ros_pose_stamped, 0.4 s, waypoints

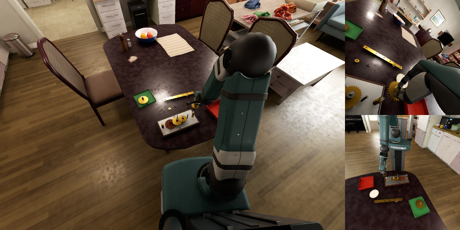R 534 -27 162, 2 0 -100, 100 -9 2, 2, tips 15 34 124, 16 58 125, 6 44 64. Base. Camera 9 168 863, 54 -4 -84, -8 -100 0
pose: {position: {x: 0.5342, y: -0.0266, z: 0.1621}, orientation: {x: 0.738, y: 0.675, z: 0.008, w: 0.007}}
gripper: {position: 0.0021}
thumb: {thumb_x: 0.0151, thumb_y: 0.0340, thumb_z: 0.1241}
index: {index_x: 0.0158, index_y: 0.0582, index_z: 0.1255}
middle: {middle_x: 0.0065, middle_y: 0.0441, middle_z: 0.0636}
base: {forward: 0.0000, left: 0.0000, turn_left: 0.000}

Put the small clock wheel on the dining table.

pose: {position: {x: 0.5641, y: -0.0828, z: 0.1018}, orientation: {x: 0.773, y: 0.635, z: 0.010, w: 0.009}}
gripper: {position: 0.0000}
thumb: {thumb_x: 0.0171, thumb_y: 0.0506, thumb_z: 0.1183}
index: {index_x: 0.0184, index_y: 0.0423, index_z: 0.1196}
middle: {middle_x: 0.0065, middle_y: 0.0448, middle_z: 0.0623}
